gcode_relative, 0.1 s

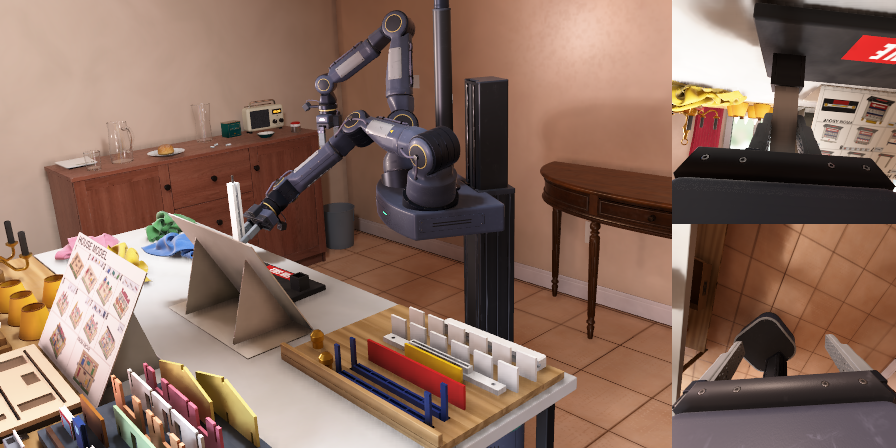R 269 -412 297, 0 0 -100, -52 -85 0, 110. L 615 -48 103, 72 47 -51, -55 83 0, 30. Base. Camera 559 1956 737, -12 -95 -29, -99 14 -7

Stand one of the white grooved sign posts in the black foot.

T2 G91 G1 X0.0 Y0.0 Z0.0 A0.0 B0.0 C0.0 S45.5
